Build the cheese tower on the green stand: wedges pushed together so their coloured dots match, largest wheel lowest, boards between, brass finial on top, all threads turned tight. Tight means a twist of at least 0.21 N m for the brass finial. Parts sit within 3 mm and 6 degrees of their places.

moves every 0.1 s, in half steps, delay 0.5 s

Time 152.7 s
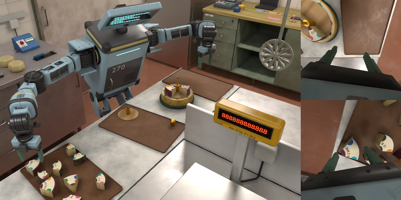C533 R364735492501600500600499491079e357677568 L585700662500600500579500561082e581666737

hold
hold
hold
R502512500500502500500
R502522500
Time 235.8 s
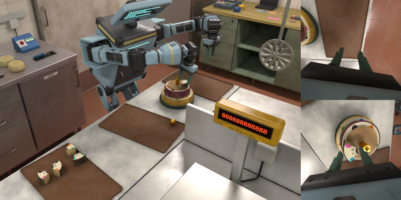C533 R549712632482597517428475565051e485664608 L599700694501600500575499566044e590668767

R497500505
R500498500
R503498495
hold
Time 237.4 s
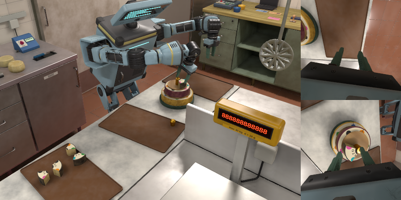C533 R541705628480595522435470570057e475660598 L599700694501600500575499566044e590668767

R402500418480534493500e379490465
R403500420482532494500e379494475
R401502421487532497500
R401498421492532500500
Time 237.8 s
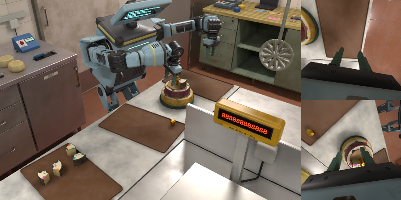C533 R521703612492598516451482586057e449656581 L599700694501600500575499566044e590668767

R401500423496532501500
R402500425498532500500
R399500423499532502500e396514512
R400500425500532502500e408514520
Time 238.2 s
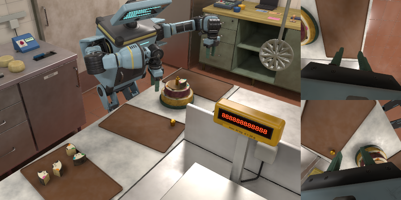C533 R500703595500600503474497597057e422655575 L599700694501600500575499566044e590668767

R400500425500534500500e413520523
R401500423500534500500
R402508425500532502500
R399520423499532502500
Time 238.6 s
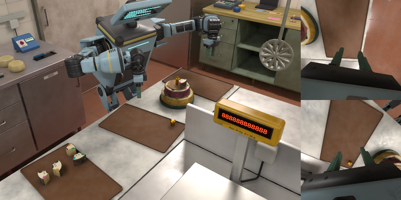C533 R480703580501600500495500600057e404659576 L599700694501600500575499566044e590668767

R399536423498532500500
R400552425500532500500
R400564425500534500500
R401570423498534500500
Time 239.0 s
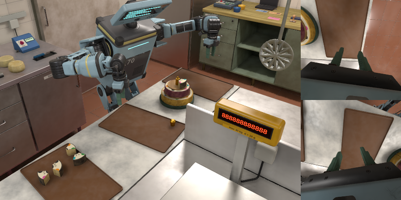C533 R456703562501600501523499597057e382664582 L599699694501600500575499566044e590668767

R401570423499532502500
R402568425500530500500
R404566426500526500500
R419556437498518500500
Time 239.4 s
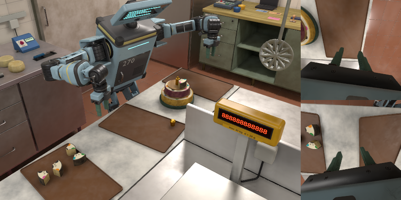C533 R434712546501600501546499589057e370670588 L599700694501600500575499566044e590668767

R439544451498512500500
R463528468498506500500
R484514483
hold
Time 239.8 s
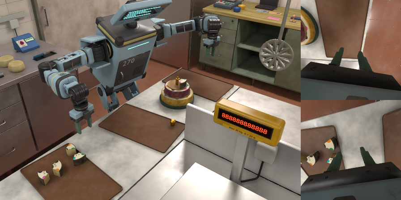C533 R412727529501600501566498575057e367674590 L599700694501600500575499566044e590668767

R500502498
hold
hold
hold
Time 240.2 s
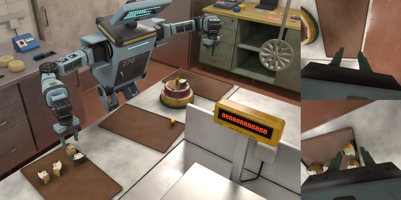C533 R401736520501600501572499570057e368675589 L599699694501600500575499566044e590668767

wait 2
R503504497
R505508495
R503520495
R501528498
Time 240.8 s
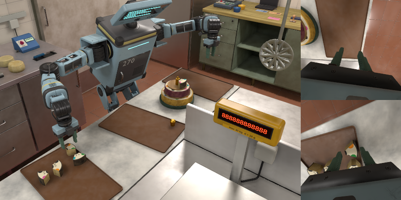C533 R400736520501600500572499570057e368675589 L599700694501600500575499566044e590668767

R502524500
R500516500
R500510500
R500504500500500500481
hold
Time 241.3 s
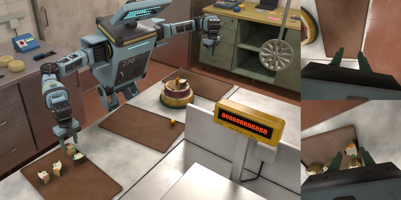C533 R401739519501600500572499570057e370675588 L599700694501600500575499566044e590668767

R500500500
hold
hold
R500492500
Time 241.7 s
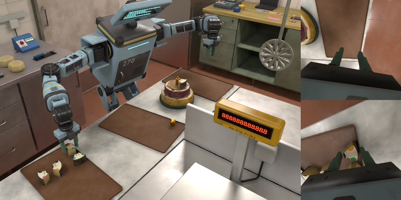C533 R401742519501600500572499570057e370676588 L599700694501600500575499566044e590668767

R500480500
R500452500
R500424502
R506404507500498500500
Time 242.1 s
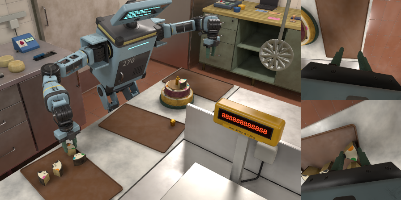C533 R401742519501600500572499570041e370676588 L599700694501600500575499566044e590668767

R513398513500496500500
R535396533500492500500
R556400554500488500500
R573416573500486500500
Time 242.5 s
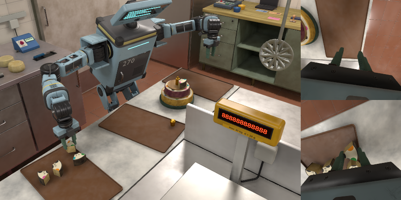C533 R401732519501600500572499570040e369674589 L599699694501600500575499566044e590668767

R583436581500484500500
R588460586502482500500
R588482586502482500500e510490491
R588496586502482500500e516490488
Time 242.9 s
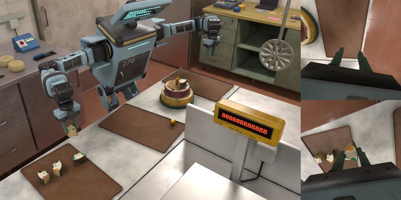C533 R408710526501600500567500574040e368671590 L599699694501600500575499566044e590668767

R591500587502480500500e523488482
R589504588502482500500
R590502585502482500500
R591502587502482500500
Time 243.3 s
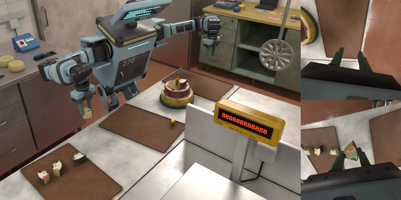C533 R426701544500600499558500582040e369670589 L599700694501600500575499566044e590668767

R588502586502482500500
R588502586502482500500e567476472
R588502586502482500500
R588500586502482500500
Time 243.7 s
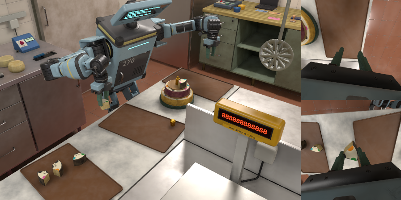C533 R445700562500600499546501589040e375667585 L599699694501600500575499566044e590668767

R588502586502482500500
R588500586500482498500e597476483
R586500586500480498500
R586500584502482500500
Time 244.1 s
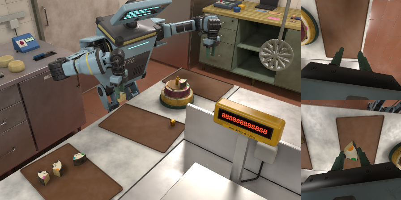C533 R464700580500600499534501594040e390663579 L599699694501600500575499566044e590668767

R586500584502482500500
R586500584500482500500e615478516
R586500584500482500500
R588498584502482500500
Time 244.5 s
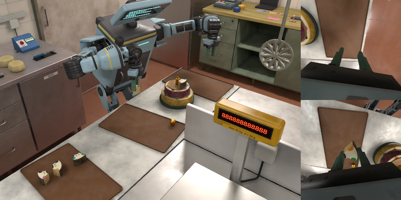C533 R483701599500600499520501598040e412659575 L599700694501600500575499566044e590668767

R586500584501482498500
R586500584500482498500e604488549
R586500584500482500500e603486560
R586500584500484500500
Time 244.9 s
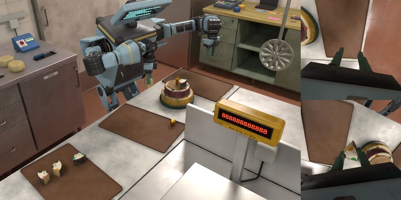C533 R502701617499600499507501600040e437655578 L599699694501600500575499566044e590668767

R583504579500486498500
R572510567501490498500
R556512554501494498500
R535508533
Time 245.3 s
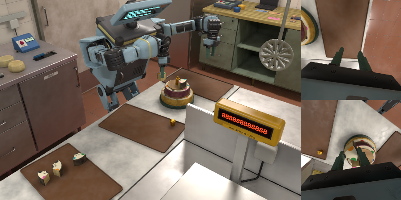C533 R521701635499600500493500600040e461653589 L599700694501600500575499566044e590668767

R516504515
R505502503500500500500
hold
hold
